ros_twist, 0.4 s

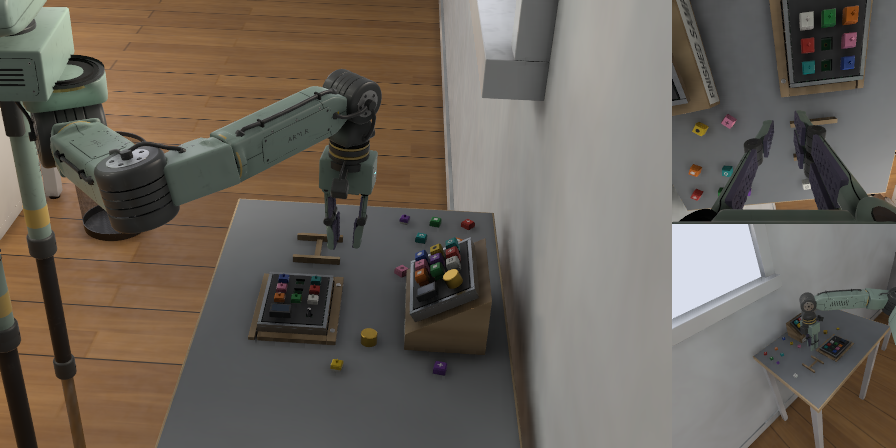R 676 -104 873, -1 1 -100, -97 23 1, 26. Base. Camera 603 -1417 1694, 4 85 -52, 100 -3 2

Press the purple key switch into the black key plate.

twist: {linear: {x: 0.143, y: 0.189, z: -0.012}, angular: {x: -0.01, y: 0.00, z: -0.20}}
gripper: {position: 0.026}
cmd_vel: {linear: {x: 0.000, y: 0.000}, angular: {z: 0.000}}
